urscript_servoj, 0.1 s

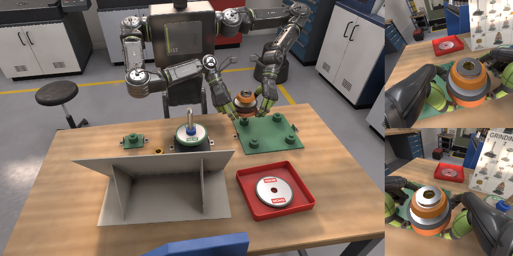R joints 73 0 -94 111 29 -89 128, 367 176 86, 4 46 -89, 99 -12 -1, 64, tips 12 7 125, 23 86 125, 6 86 125, -10 40 66, -21 39 60. L joints 55 95 -79 136 50 -31 77, 366 268 86, 5 -47 -88, -99 -11 1, 64, tips 12 -7 124, 23 -87 125, 6 -86 125, -10 -40 66, -21 -39 59. Torso joints 463. Base. Camera 1176 -69 723, -75 6 -66, 12 99 -4
servoj([1.2826, -0.0081, -1.6476, 1.9415, 0.5004, -1.5541, 2.2307]) # right
rq_move(84) # right
set_thumb([0.012, 0.007, 0.125]) # right
set_index([0.023, 0.086, 0.125]) # right
set_middle([0.006, 0.086, 0.125]) # right
set_ring([-0.010, 0.040, 0.066]) # right
set_little([-0.021, 0.039, 0.060]) # right
servoj([0.9686, 1.6499, -1.3724, 2.3732, 0.8646, -0.5477, 1.3411]) # left
rq_move(84) # left
set_thumb([0.012, -0.007, 0.124]) # left
set_index([0.023, -0.087, 0.125]) # left
set_middle([0.006, -0.086, 0.125]) # left
set_ring([-0.010, -0.040, 0.066]) # left
set_little([-0.021, -0.039, 0.059]) # left
set_torso([0.463])
set_base([0.000, 0.000, 0.0000])

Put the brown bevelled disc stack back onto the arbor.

servoj([1.3305, 0.0558, -1.5676, 2.0146, 0.5696, -1.5837, 2.1873]) # right
rq_move(91) # right
set_thumb([0.016, 0.009, 0.125]) # right
set_index([0.024, 0.085, 0.125]) # right
set_middle([0.006, 0.085, 0.125]) # right
set_little([-0.021, 0.039, 0.059]) # right
servoj([1.0312, 1.6008, -1.2772, 2.4233, 0.9724, -0.6910, 1.3407]) # left
rq_move(95) # left
set_thumb([0.018, -0.009, 0.125]) # left
set_index([0.024, -0.083, 0.125]) # left
set_middle([0.006, -0.085, 0.125]) # left
set_little([-0.021, -0.040, 0.059]) # left
set_base([0.000, 0.000, -0.0002])
